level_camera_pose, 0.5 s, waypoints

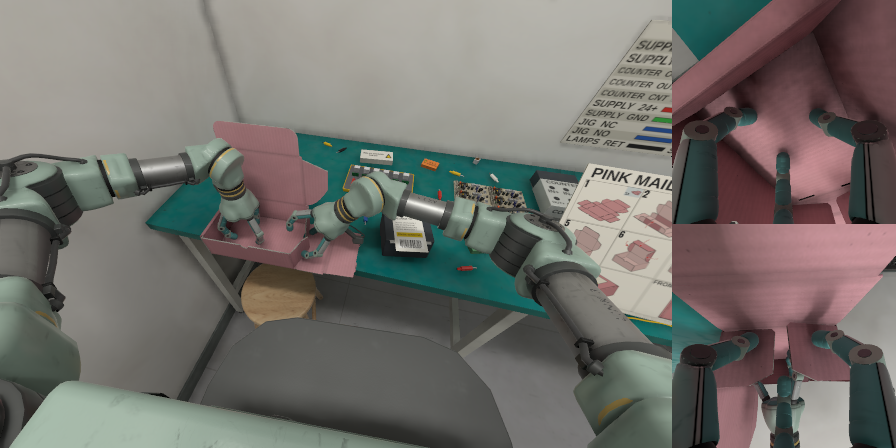R -85 530 410, -67 73 10, -54 -39 -75, 68, tips 0 -41 146, 38 22 147, -35 20 147. L -243 560 450, 0 100 0, 23 0 97, 67, tips 0 41 146, 36 -21 146, -35 -22 146. Base. Head 9 49. Camera 1376, 0 76 65, 100 0 0
R479632352433573510446461425068t500500500i500500500m500500500 L439640362500600500523500597067t500500500i500500500m500500500 B500500500 E500500

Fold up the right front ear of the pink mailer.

R462632351425566493456442431065i496498499 L439643362500600500523500597067t500501500i499502502m498501502
